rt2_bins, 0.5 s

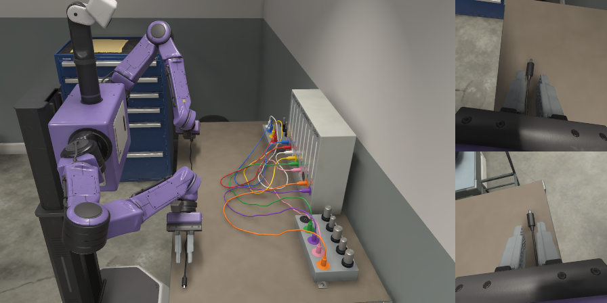R 341 -418 901, -2 -71 -71, -100 3 0, 20. L 356 315 901, 9 70 -70, 99 -12 0, 20. Base. Camera 382 -1207 1684, 8 87 -50, 100 -8 2

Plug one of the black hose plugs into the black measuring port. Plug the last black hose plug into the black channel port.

0 128 106 112 128 128 126 200 130 148 111 127 130 130 200 128 128 128
